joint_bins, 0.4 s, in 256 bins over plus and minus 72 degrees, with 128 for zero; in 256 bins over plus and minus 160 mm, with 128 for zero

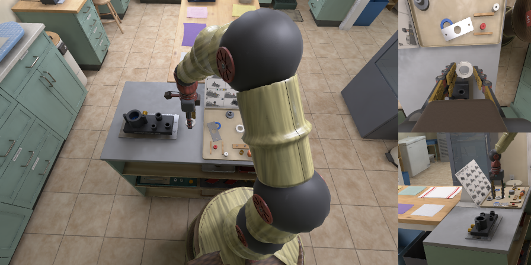R joints -5 7 29 102 -1 42 117, 531 44 132, -1 -1 -100, -93 36 0, 46. Torso joints 266. Camera 41 170 862, 49 -17 -86, -32 -95 0

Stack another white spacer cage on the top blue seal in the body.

113 141 122 110 128 138 143 82 128
